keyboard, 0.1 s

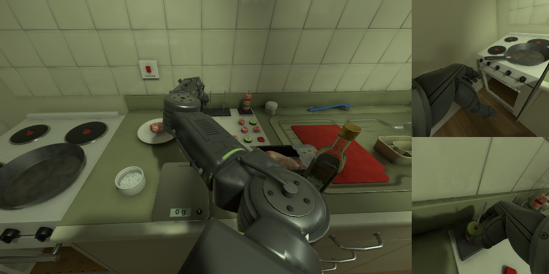R -43 429 783, -29 91 29, 72 0 70, 23, tips 14 14 105, 13 61 105, 6 38 53, -8 34 47, -18 35 43. L -500 287 -119, 17 88 44, 93 0 -37, 72, tips 13 3 104, 18 -82 105, 4 -82 105, -11 -82 102, -23 -83 89. Base. Head -58 40. Camera 498, 0 64 77, 100 0 0

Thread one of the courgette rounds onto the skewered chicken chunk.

R> d4 r1 s16 z8 thumb 0 -6 0 index 0 8 0 middle 0 -1 3 ring 0 0 3 little 0 -1 3
